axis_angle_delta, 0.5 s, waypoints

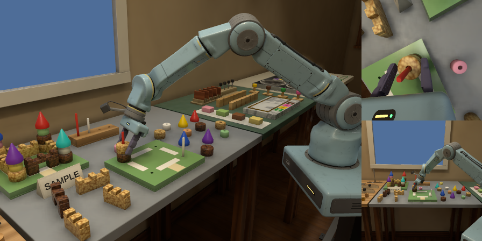R 757 36 66, 42 27 -86, 55 -83 1, 53. Camera 609 892 439, -4 -94 -33, -100 4 1

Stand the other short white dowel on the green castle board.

position: 0.2 -0.4 1.0; rotation: -0.96 -0.20 0.17 0.1; gripper: 5.3
